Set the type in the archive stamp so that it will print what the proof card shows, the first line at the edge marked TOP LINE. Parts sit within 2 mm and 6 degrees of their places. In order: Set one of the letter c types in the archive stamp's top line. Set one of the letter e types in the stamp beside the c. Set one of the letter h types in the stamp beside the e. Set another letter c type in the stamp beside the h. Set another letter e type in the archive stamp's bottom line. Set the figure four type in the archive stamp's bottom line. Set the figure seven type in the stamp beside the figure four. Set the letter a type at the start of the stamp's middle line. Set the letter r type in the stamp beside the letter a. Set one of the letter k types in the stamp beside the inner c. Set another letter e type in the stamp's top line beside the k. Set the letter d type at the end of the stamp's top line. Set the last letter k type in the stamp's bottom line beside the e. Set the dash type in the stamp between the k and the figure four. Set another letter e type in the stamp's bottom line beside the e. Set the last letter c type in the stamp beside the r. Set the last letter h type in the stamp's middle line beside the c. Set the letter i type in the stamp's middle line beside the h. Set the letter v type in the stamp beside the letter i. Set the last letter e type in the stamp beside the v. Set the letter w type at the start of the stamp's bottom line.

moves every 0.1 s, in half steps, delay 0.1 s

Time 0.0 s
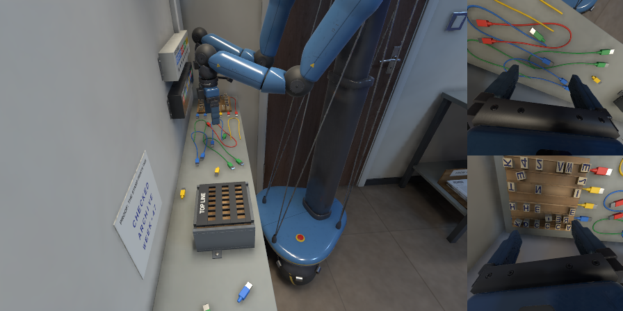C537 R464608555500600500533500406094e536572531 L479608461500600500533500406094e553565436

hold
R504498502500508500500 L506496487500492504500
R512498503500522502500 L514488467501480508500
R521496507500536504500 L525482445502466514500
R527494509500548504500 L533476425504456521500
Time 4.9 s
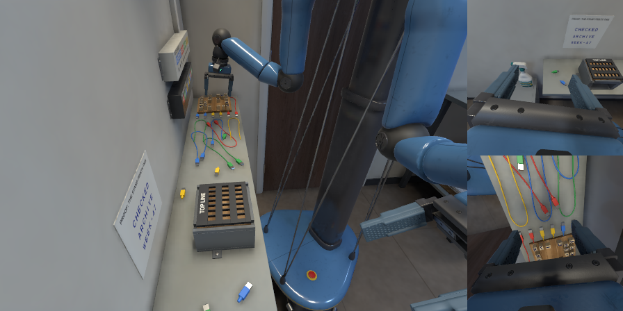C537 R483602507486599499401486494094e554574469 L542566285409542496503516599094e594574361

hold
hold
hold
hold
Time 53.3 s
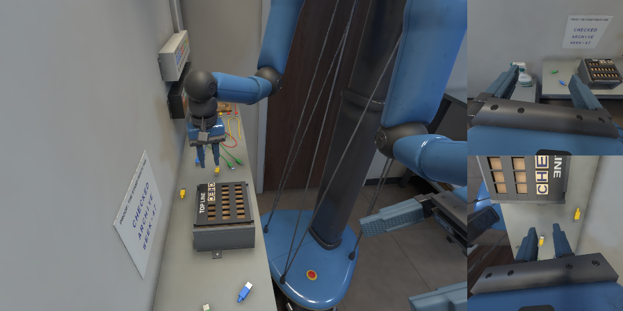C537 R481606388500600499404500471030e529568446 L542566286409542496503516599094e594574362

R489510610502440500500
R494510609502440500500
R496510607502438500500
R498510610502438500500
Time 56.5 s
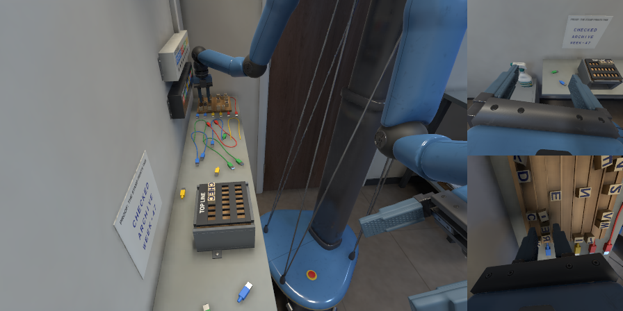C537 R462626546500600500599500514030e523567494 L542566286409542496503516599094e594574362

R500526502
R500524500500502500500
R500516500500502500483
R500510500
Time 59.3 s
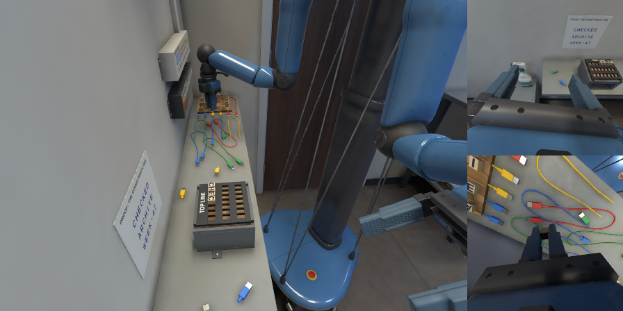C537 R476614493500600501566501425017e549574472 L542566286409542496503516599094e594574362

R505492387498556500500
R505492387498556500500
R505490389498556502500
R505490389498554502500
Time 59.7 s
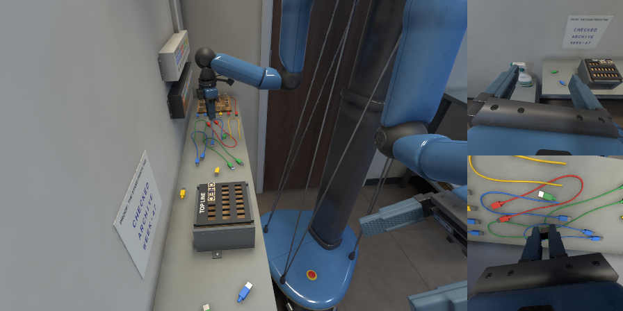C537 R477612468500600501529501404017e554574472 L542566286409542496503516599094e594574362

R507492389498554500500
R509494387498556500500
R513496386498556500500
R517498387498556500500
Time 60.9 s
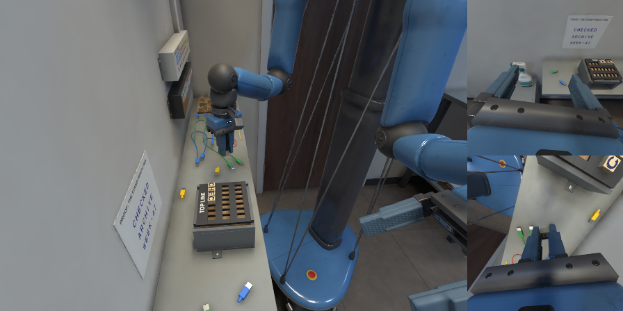C537 R494607398498600499417498445017e541573461 L542566286409542496503516599094e594574362

R523484388496556499500
R523492390498554498500
R521496398501546496500
R521500408501534496500
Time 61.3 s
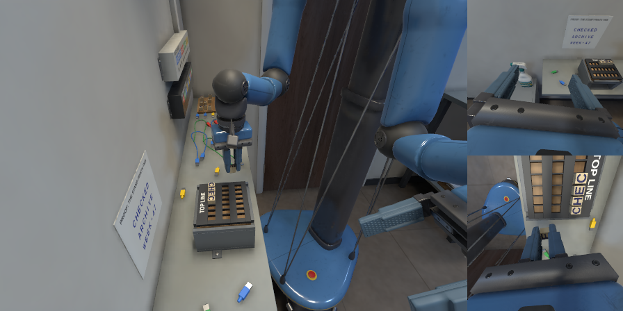C537 R499604374499600498401499483017e535569445 L542566286409542496503516599094e594574362

R517506428500520498500
R512508451502506500500
R505504476
R501500494
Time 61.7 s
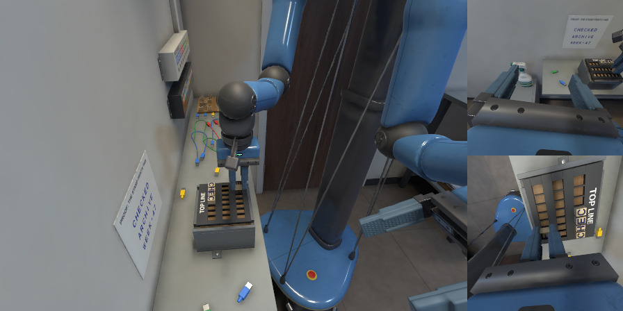C537 R502605360500600500400500495017e533563432 L542566286409542496503516599094e594574362

hold
hold
hold
hold
R500514500
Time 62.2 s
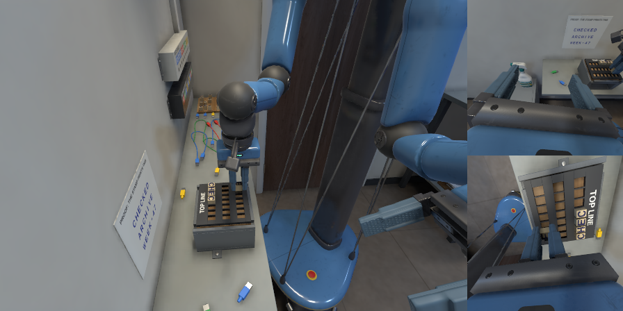C537 R502605360500600500400500495017e533563432 L542566286409542496503516599094e594574362

R500524500
R500522500
R500516500
R500512500
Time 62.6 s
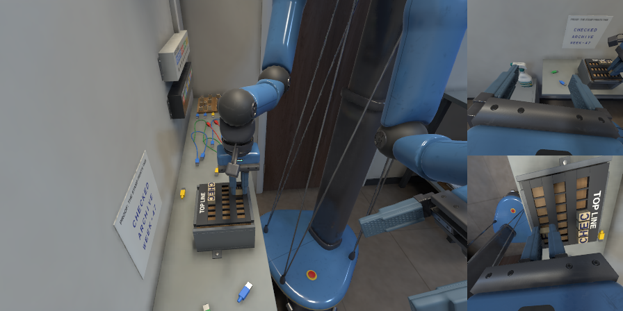C537 R502609360500600500400500495017e533563432 L542566286409542496503516599094e594574362

R500510500
hold
hold
hold
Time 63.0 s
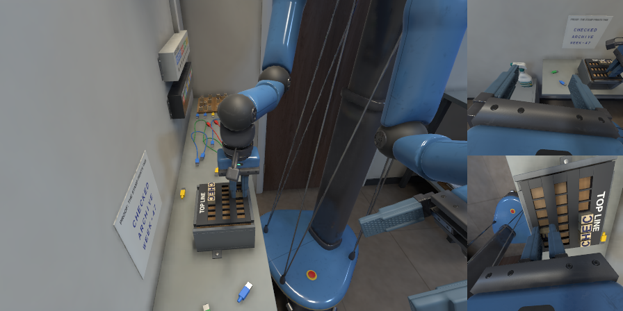C537 R502612360500600500400500495017e533564433 L542566286409542496503516599094e594574362

R500502500
R500506500500500500510
R500504502500500500508
hold
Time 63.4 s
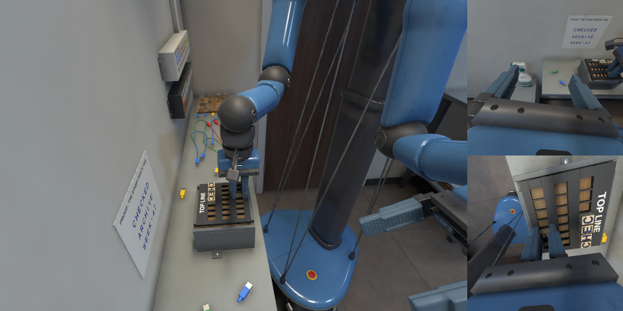C537 R502612359500600500400500495017e533564433 L542566286409542496503516599094e594574362

R500500500
hold
hold
R500496500
R500478502
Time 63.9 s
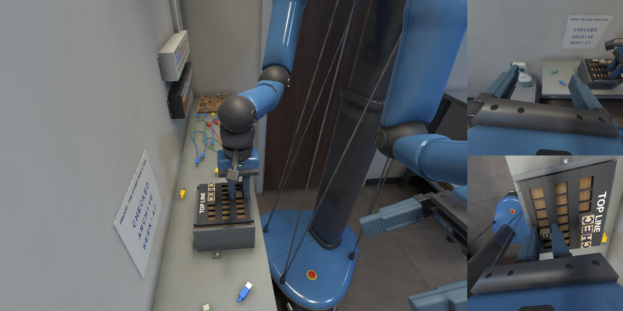C537 R502612360500600500400500495025e533564433 L542566286409542496503516599094e594574362

R500462510500500500493
R499468543500496500500
R496482579498490500500
R493494601498482500500
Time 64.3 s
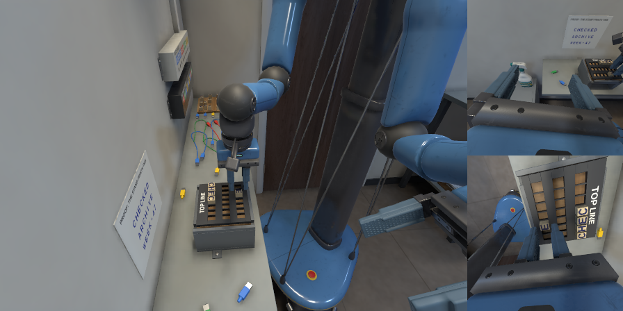C537 R502606364500600500400500494025e533565435 L542566286409542496503516599094e594574362

R496502609500478500500
R495510611500476502500
R493514611500474502500
R488516608502476500500
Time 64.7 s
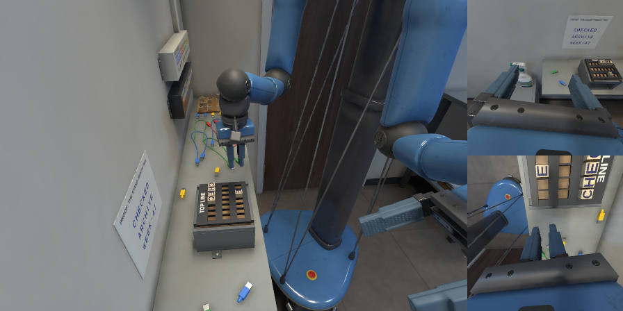C537 R500606387499600498402499478018e539572454 L542566286409542496503516599094e594574362

R478516606504476501500
R459512600504476501500
R442506592504476499500
R435504589502474498500
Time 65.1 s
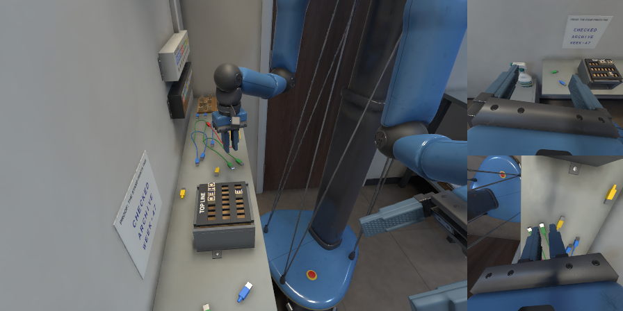C537 R495609410499600498408499460018e546574468 L542566286409542496503516599094e594574362

R435502589502474500500
R448502595502476500500
R462504603502476500500
R474506607502476500500
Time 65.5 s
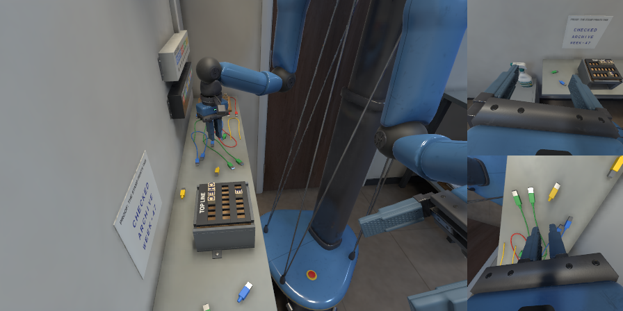C537 R482610430500600499417500444018e547574471 L542566286409542496503516599094e594574362

R481506610502476500500
R489508612502476502500
R491508611502476502500
R491510611502474500500
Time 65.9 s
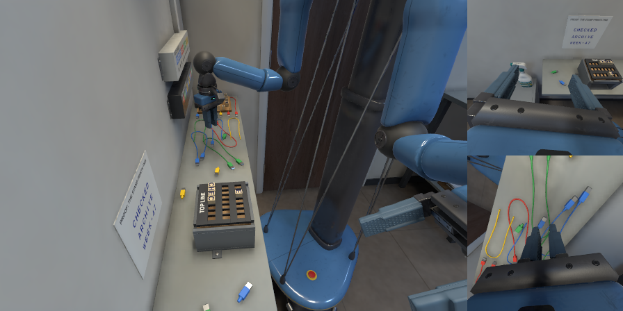C537 R478611454500600499429499429018e553574473 L542566286409542496503516599094e594574362

R491510611502474500500
R493510611502476500500
R493510611502476500500
R493508613502476500500
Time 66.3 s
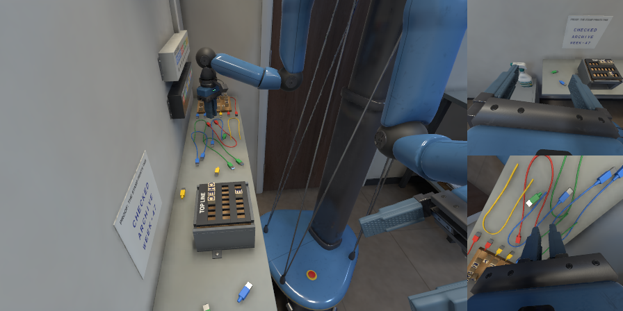C537 R477613478500600499444499417018e554574472 L542566286409542496503516599094e594574362

R495508613502476500500
R505510611502474500500
R516508608504474501500
R536508603504476499500
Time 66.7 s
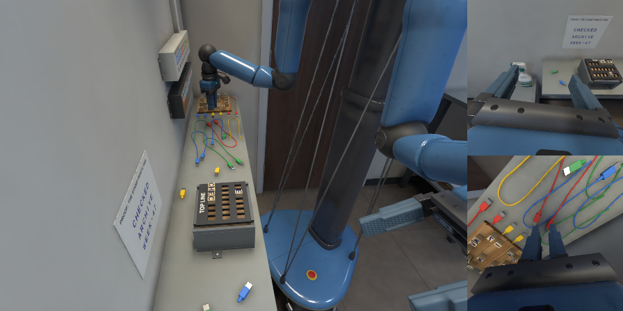C537 R477615503500600498461498408018e548574473 L542566286409542496503516599094e594574362

R549506600502476498500
R551508598502476500500
R546508602502476500500
R533508605502476498500
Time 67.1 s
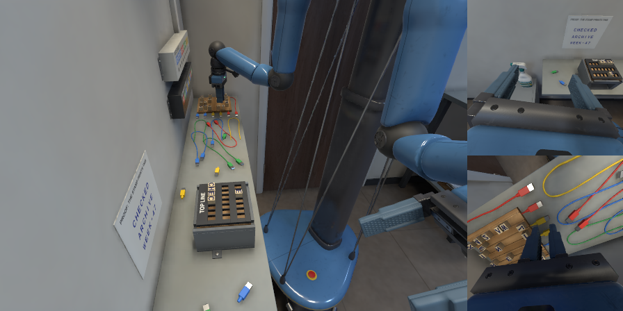C537 R486617525500600499479499402018e546574475 L542566286409542496503516599094e594574362

R522508611502476498500
R511508613500474500500
R503510613500476500500
R498512608502482498500
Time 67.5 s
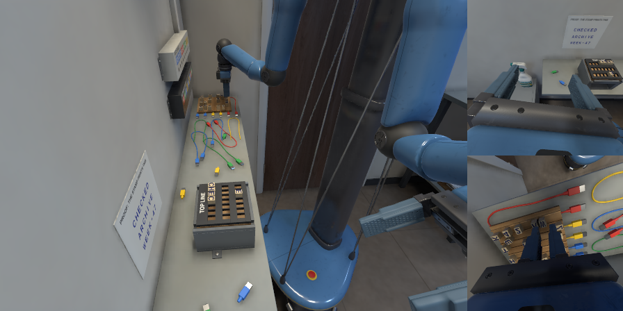C537 R492619548500600499498499400018e539573486 L542566286409542496503516599094e594574362

R497516595502490498500
R498526567502496500500
R498532538
R497522516
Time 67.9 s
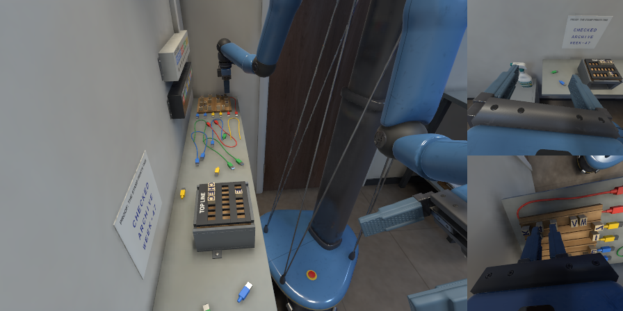C537 R492623568500600499507499400018e533568500 L542566286409542496503516599094e594574362

hold
hold
hold
hold
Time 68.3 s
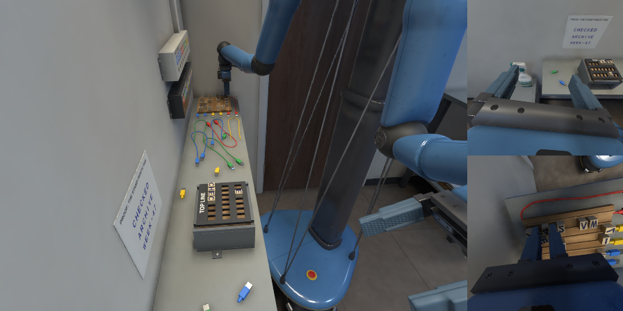C537 R491626570500600500507500400018e532568501 L542566286409542496503516599094e594574362

hold
hold
R500500500
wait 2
R500512502
R500524502500502500500
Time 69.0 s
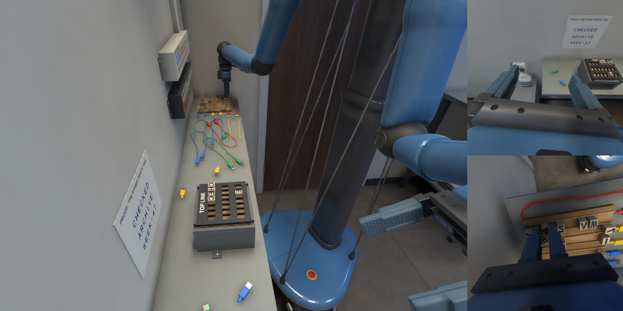C537 R491626570500600500507500400018e532568501 L542566286409542496503516599094e594574362

R500524500
R500518500500500500491
R500510500
R500504500
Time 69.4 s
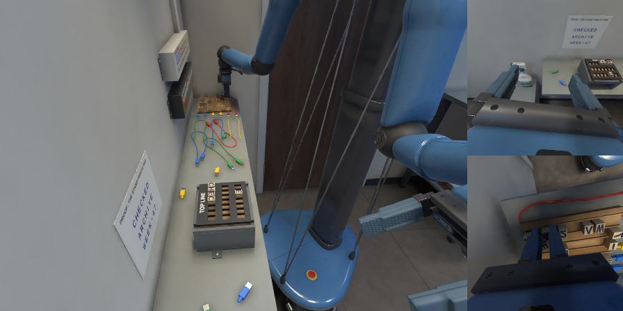C537 R491631570500600500506500400018e532568502 L542566286409542496503516599094e594574362

hold
hold
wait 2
R500488500
R500474500
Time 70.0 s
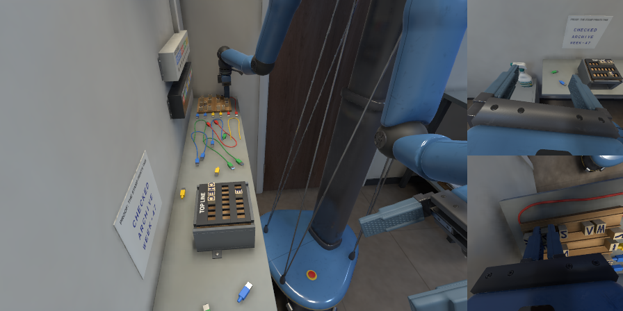C537 R491631570500600500506500400013e532568502 L542566286409542496503516599094e594574362

R500460500
R501452494
R503454464
R504462429
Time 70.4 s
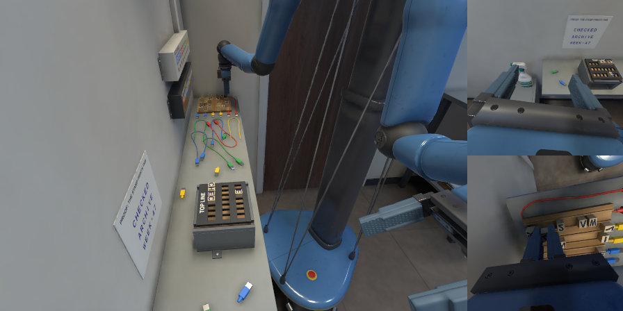C537 R491623570500600500506500400013e532568501 L542566286409542496503516599094e594574362

R503476407
R500486394
R495490389
R488492389
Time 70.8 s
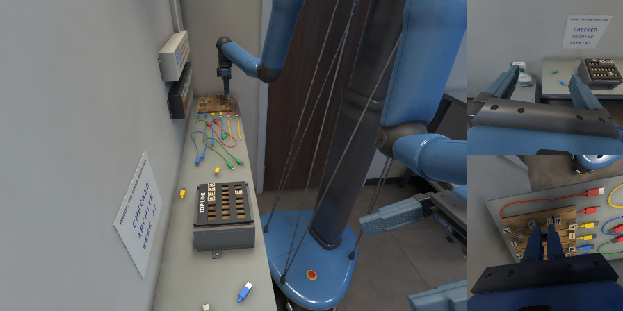C537 R492617551500600501506501400013e538572487 L542566286409542496503516599094e594574362

R477494393
R466494397
R453494400
R447494403
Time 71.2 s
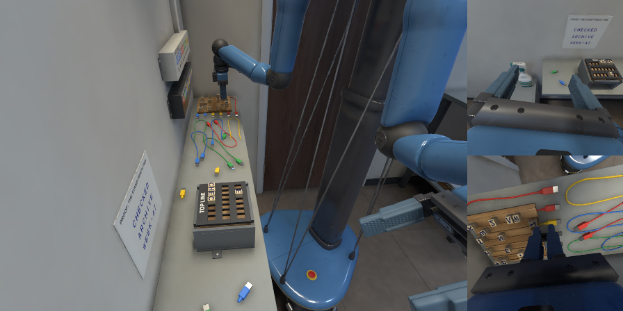C537 R487615527500600501506501400013e546574475 L542566286409542496503516599094e594574362

R451494402
R460492398
R477492393
R492492390
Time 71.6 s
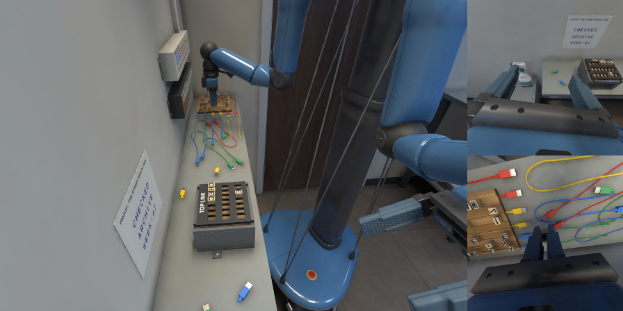C537 R477614505500600501506501400013e547574473 L542566286409542496503516599094e594574362

R500490390
R505492389498502500500
R505492389
R505492389
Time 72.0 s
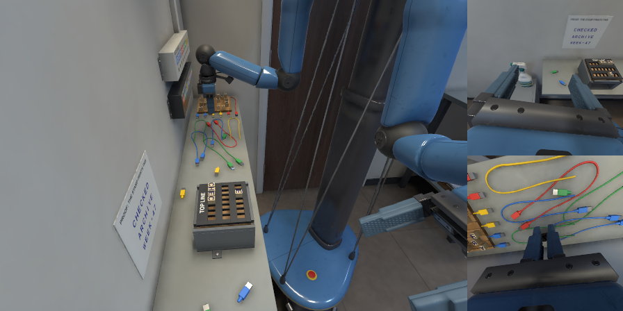C537 R476612481500600501506501400013e553574472 L542566286409542496503516599094e594574362

R505494389
R505496389
R507496389
R511498388
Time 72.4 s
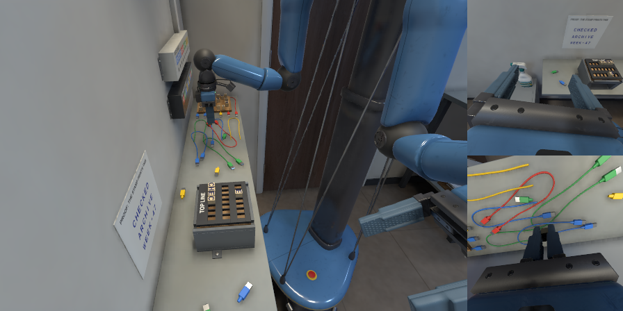C537 R477610456500600501506501400013e552574473 L542566286409542496503516599094e594574362

R515500389
R520498392
R536500397498500502500
R551500402
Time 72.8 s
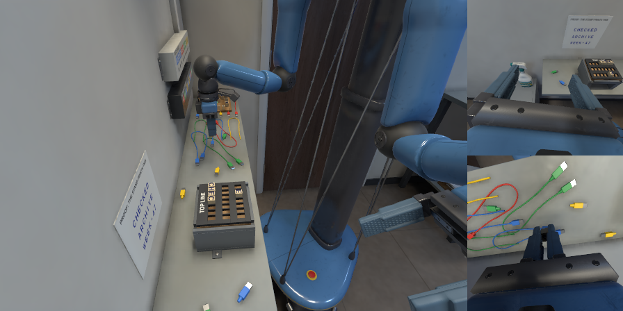C537 R481610433500600501506501400013e547574471 L542566286409542496503516599094e594574362

R564498407496500501500
R568498410496500501500
R558492408496500501500
R543484401
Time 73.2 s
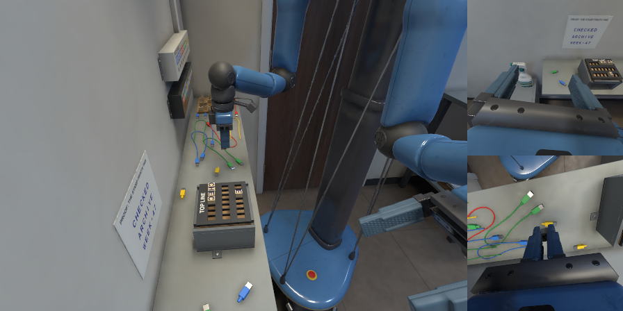C537 R494610412498600499506500400013e547574469 L542566286409542496503516599094e594574362

R528480394496502499500
R515478389494502499500
R509482387496500499500
R509490389500500498500
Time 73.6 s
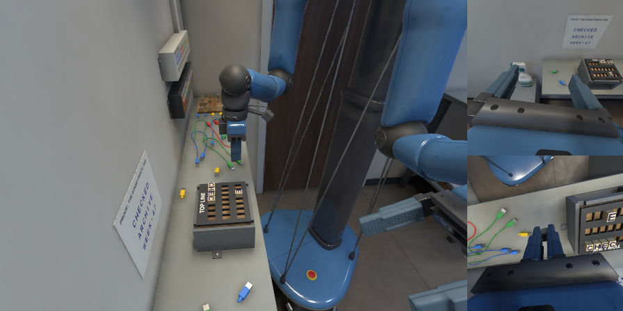C537 R501606389498600497505497400013e540573457 L542566286409542496503516599094e594574362

R509496389502500498500
R508498391502500498500
R505500397502500498500
R505502407
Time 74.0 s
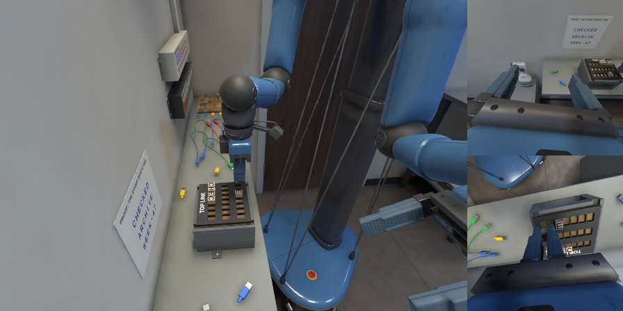C537 R503605365499600499505499400013e534566437 L542566286409542496503516599094e594574362

R505504427500500500500
R502506451
R501504476
hold
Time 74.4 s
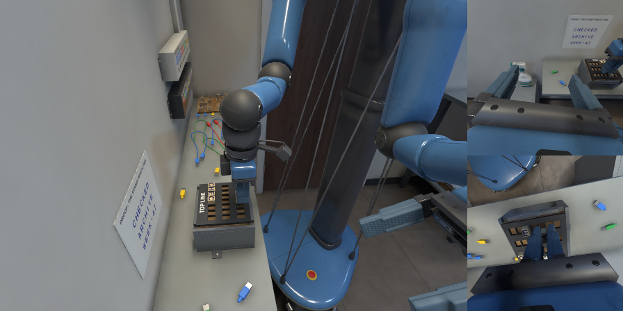C537 R504606349500600500505501400013e531558423 L542566286409542496503516599094e594574362

hold
hold
R498514500
R498526500
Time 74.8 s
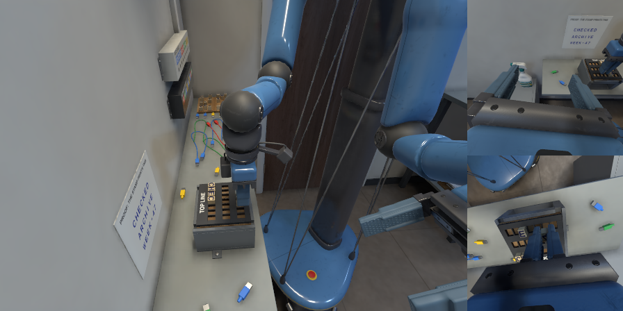C537 R504606348500600500505500400013e531557423 L542566286409542496503516599094e594574362

R500522500
R500514500
R500512502
R502510502
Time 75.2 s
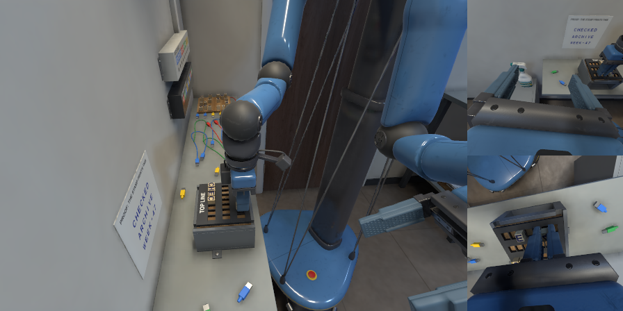C537 R504610348500600500505500400013e531558423 L542566286409542496503516599094e594574362

R500508502
hold
hold
hold
